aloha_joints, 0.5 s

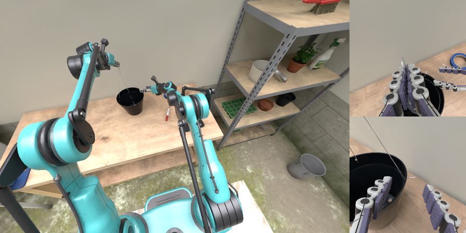R joints -1 62 128 55 50 130, 872 -11 179, 64 63 -44, 59 -77 -25, 56. L joints 0 35 95 18 45 159, 849 119 420, 70 -23 -68, -26 -96 5, 1. Torso joints 267. Camera 57 -20 886, 57 -16 -80, -27 -96 0
[-0.003, 0.607, 1.650, 0.322, 0.784, 2.768, 0.01, -0.010, 1.084, 2.238, 0.966, 0.864, 2.263, 0.49, 0.267]

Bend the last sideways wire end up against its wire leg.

[-0.003, 0.606, 1.650, 0.322, 0.784, 2.768, 0.00, -0.056, 1.255, 2.130, 0.958, 0.843, 2.271, 0.49, 0.267]
